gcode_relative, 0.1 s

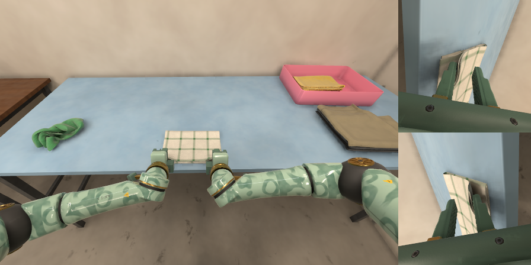R 546 -69 35, 89 0 -47, -47 -2 -88, 26. L 555 132 29, 88 3 -47, 47 -1 88, 25. Base. Head 0 45. Camera 159 0 546, 71 0 -71, 0 -100 0

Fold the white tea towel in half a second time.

T1 G91 G1 X-1.9 Y0.0 Z-0.1
T2 G91 G1 X-2.1 Y-0.3 Z0.1 A0.0 B0.0 C0.0 S25.8
